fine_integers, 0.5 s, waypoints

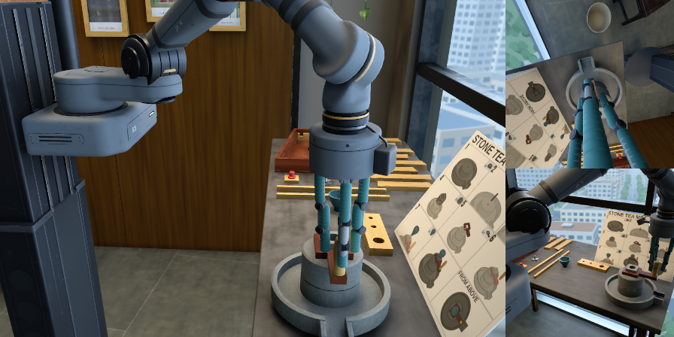R 575 -305 172, 4 2 -100, -88 -48 -5, 39. Base. Camera 480 -914 545, -7 93 -37, 100 7 0
57464,-30488,17191,-26691,15823,-438,3867,0,0,0

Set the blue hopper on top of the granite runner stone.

57321,-29774,21777,-26698,15817,-431,3867,-29,0,0
